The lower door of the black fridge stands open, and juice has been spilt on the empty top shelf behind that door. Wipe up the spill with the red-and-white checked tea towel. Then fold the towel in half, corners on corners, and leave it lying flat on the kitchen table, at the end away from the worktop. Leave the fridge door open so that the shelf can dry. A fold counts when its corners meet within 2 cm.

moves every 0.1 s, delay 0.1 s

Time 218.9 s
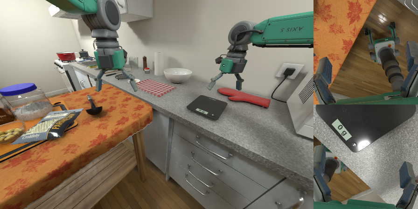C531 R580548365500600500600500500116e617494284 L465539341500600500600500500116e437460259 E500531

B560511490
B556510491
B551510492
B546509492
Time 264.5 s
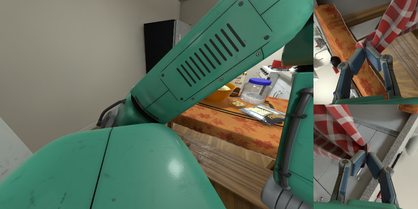C528 R616589227580557518556418512003e581486173 L604589281580557518444582487003e543478293 E577529

E394504
E370504
E354505
E347505
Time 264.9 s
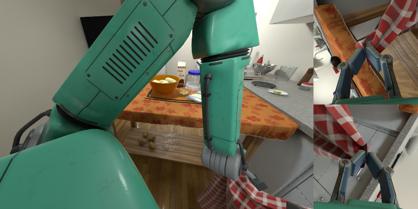C529 R605589279563557552545418536003e597486215 L570589322563557552456582464003e510477305 E550530

R499499499 E350506
E364505
E386504
E415503
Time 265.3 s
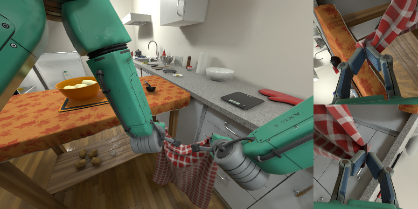C531 R554588331520557580514418556003e586485276 L500588344520557579486582444003e462477295 E514531

E449502
hold
hold
hold
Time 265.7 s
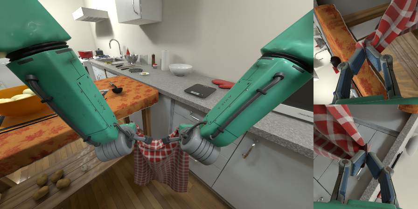C531 R529588340501557582501418557003e573485294 L474588341501557582499582443003e448477285 E500532

hold
hold
hold
hold
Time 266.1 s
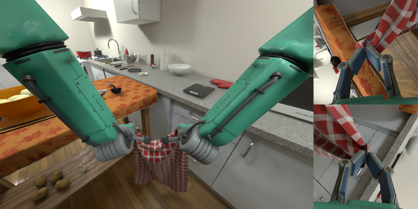C531 R529588341500557582501418557003e573485294 L473588341500557582500582443003e448477285 E500532

B499501500
B498503501
B496507501
B493511502
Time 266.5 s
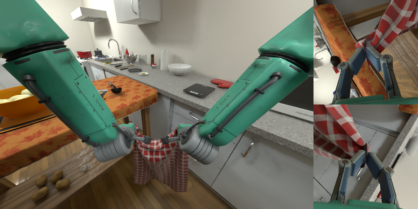C531 R529588341500557582501418557003e573485295 L473588341500558582500582442003e448477285 E500532

B491515503
B489518503
R498498499500500499500 B486521503
B484525504
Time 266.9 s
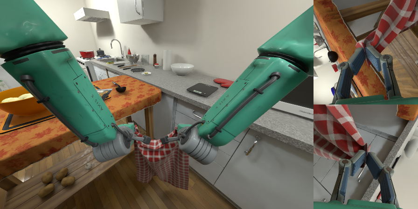C531 R528588340500557582501418557003e573485295 L473588341500558582500582442003e448477285 E500532

B482528506
R498498499 B480531506
B478534506
B476537507
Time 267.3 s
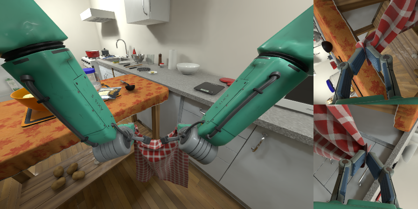C531 R528588341501558582501418558003e574485295 L473588341500558582500582442003e449477286 E500532

B475540508
B473543508
B471545508
B469548509
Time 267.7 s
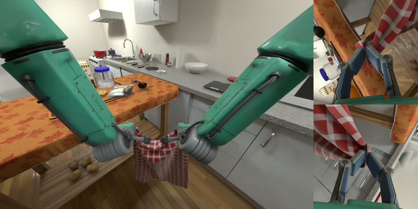C531 R528588341500558582500418558003e572485294 L473588341500558582500582442003e447477285 E500532

B467551509
B466552509
B466554510
B464556511
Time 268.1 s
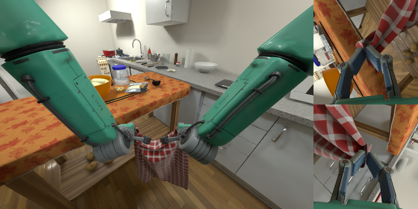C531 R528588341501557582500418557003e575485296 L473588341500557582500582443003e450477287 E500532

B463557510
B462559511
B461560511
B461561511
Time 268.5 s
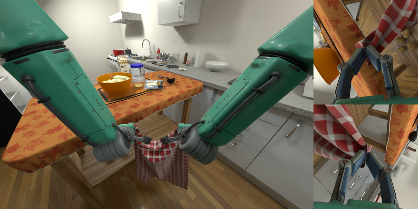C531 R528588341501557582500418557003e572485294 L473588341500557582500582443003e447477285 E500532

B460562511
B460562512
B459562512
B459562511
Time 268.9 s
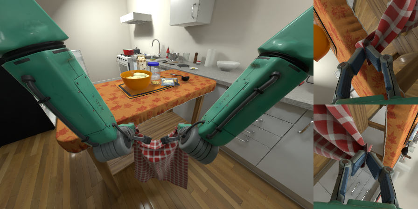C531 R529588341501557582500418557003e576485296 L473588341500557582500582443003e451477287 E500532

B460562511
B460562512
B460562512
B461561511
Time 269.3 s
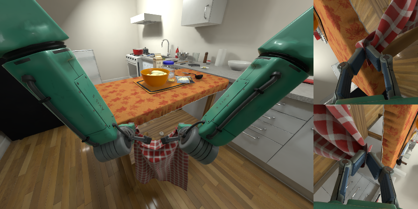C531 R529588341501558582500418558003e577485296 L473588341500558582500582442003e451477287 E500532

B462560511
B462558511
B463557510
B464556510
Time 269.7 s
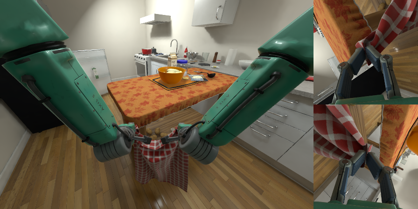C531 R529588341501558582500418558003e577485296 L474588341501558582500582442003e451477287 E500532

B465554510
B466552510
B468550509
B470547509
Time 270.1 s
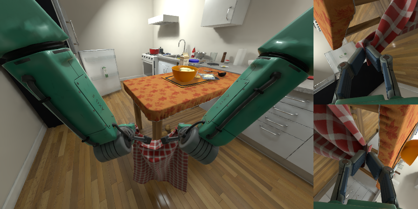C531 R529588341501557582500418557003e576485296 L474588341501557582500582443003e451477287 E500532

B471545508
B472543508
B475540507
B477537507
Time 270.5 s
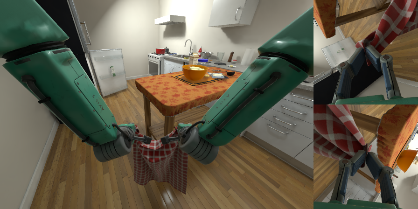C531 R529588341501557582500418557003e573485294 L474588341501557582500582443003e448477285 E500532

B478534506
B480531506
B482528505
B484525504
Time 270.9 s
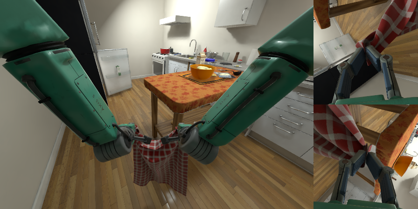C531 R529588341501557582500418557003e575485295 L474588341501557582500582443003e450477286 E500532

B487521504
B489517504
B491514503
B493511502
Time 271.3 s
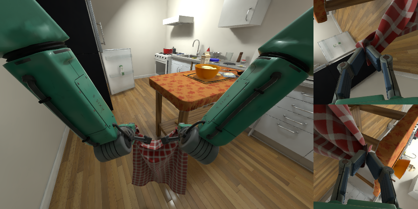C531 R529588341501557582500418557003e575485295 L474588341501557582500582443003e450477285 E500532

B496507501
hold
hold
hold
